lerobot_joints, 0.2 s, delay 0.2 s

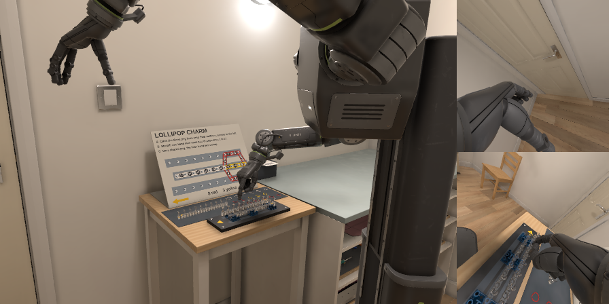R joints -44 30 27 115 -108 64 124, 240 -357 71, -9 5 -99, 78 63 -4, 0, tips 27 66 79, 24 93 101, 5 34 54, -8 32 49, -18 32 46. L joints 123 28 -112 98 83 -67 72, 568 71 461, 0 0 -100, -100 0 0, 81, tips 13 10 103, 18 -89 104, 3 -89 105, -11 -90 102, -24 -88 86. Torso joints 859. Base. Camera 238 682 466, 7 -97 -23, -100 -8 1
{"right_j1.pos": -44.0, "right_j2.pos": 29.6, "right_j3.pos": 27.5, "right_j4.pos": 115.1, "right_j5.pos": -107.9, "right_j6.pos": 63.7, "right_j7.pos": 124.3, "right_grip.pos": 0, "right_thumb_x.pos": 27.3, "right_thumb_y.pos": 66.1, "right_thumb_z.pos": 79.3, "right_index_x.pos": 24.2, "right_index_y.pos": 92.9, "right_index_z.pos": 101.4, "right_middle_x.pos": 4.6, "right_middle_y.pos": 33.9, "right_middle_z.pos": 54.0, "right_ring_x.pos": -7.9, "right_ring_y.pos": 31.7, "right_ring_z.pos": 49.4, "right_little_x.pos": -18.1, "right_little_y.pos": 31.7, "right_little_z.pos": 46.2, "left_j1.pos": 123.4, "left_j2.pos": 27.8, "left_j3.pos": -112.0, "left_j4.pos": 98.2, "left_j5.pos": 83.0, "left_j6.pos": -67.1, "left_j7.pos": 72.4, "left_grip.pos": 100, "left_thumb_x.pos": 12.6, "left_thumb_y.pos": 10.3, "left_thumb_z.pos": 103.3, "left_index_x.pos": 17.7, "left_index_y.pos": -89.0, "left_index_z.pos": 104.3, "left_middle_x.pos": 3.3, "left_middle_y.pos": -89.5, "left_middle_z.pos": 105.3, "left_ring_x.pos": -10.5, "left_ring_y.pos": -90.1, "left_ring_z.pos": 102.1, "left_little_x.pos": -23.6, "left_little_y.pos": -87.9, "left_little_z.pos": 85.7, "t1.pos": 858.8, "forward.pos": 0.0, "left.pos": 0.0, "turn_left.pos": 0.0}

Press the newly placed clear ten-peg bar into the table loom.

{"right_j1.pos": -46.1, "right_j2.pos": 39.1, "right_j3.pos": 30.2, "right_j4.pos": 103.5, "right_j5.pos": -96.1, "right_j6.pos": 69.0, "right_j7.pos": 121.3, "right_grip.pos": 0, "right_thumb_x.pos": 27.3, "right_thumb_y.pos": 66.0, "right_thumb_z.pos": 79.3, "right_index_x.pos": 24.3, "right_index_y.pos": 92.7, "right_index_z.pos": 101.5, "right_middle_x.pos": 4.6, "right_middle_y.pos": 33.9, "right_middle_z.pos": 53.8, "right_ring_x.pos": -7.9, "right_ring_y.pos": 31.8, "right_ring_z.pos": 49.2, "right_little_x.pos": -18.2, "right_little_y.pos": 31.7, "right_little_z.pos": 46.6, "left_j1.pos": 123.5, "left_j2.pos": 27.8, "left_j3.pos": -112.0, "left_j4.pos": 98.1, "left_j5.pos": 83.1, "left_j6.pos": -67.1, "left_j7.pos": 72.3, "left_grip.pos": 100, "left_thumb_x.pos": 12.6, "left_thumb_y.pos": 10.3, "left_thumb_z.pos": 103.3, "left_index_x.pos": 17.7, "left_index_y.pos": -89.0, "left_index_z.pos": 104.3, "left_middle_x.pos": 3.3, "left_middle_y.pos": -89.5, "left_middle_z.pos": 105.3, "left_ring_x.pos": -10.5, "left_ring_y.pos": -90.1, "left_ring_z.pos": 102.1, "left_little_x.pos": -23.6, "left_little_y.pos": -87.9, "left_little_z.pos": 85.7, "t1.pos": 858.3, "forward.pos": 0.0, "left.pos": 0.0, "turn_left.pos": 0.0}
